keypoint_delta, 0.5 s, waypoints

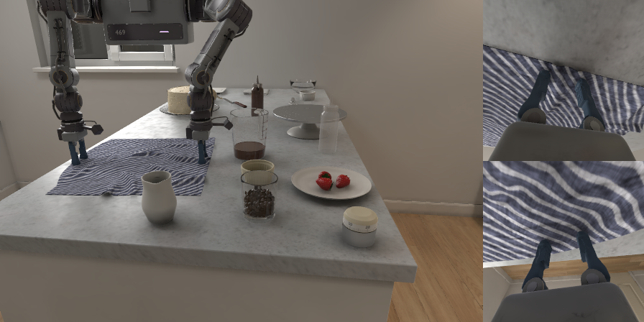R -514 371 1004, 0 100 0, 0 0 -100, 40. L -126 371 1002, 0 100 0, 0 0 -100, 40. Base. Camera 387, 0 36 93, 100 1 0

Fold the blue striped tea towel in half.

R499503496499500480499500519 L502504497499500513499500487 B500500500
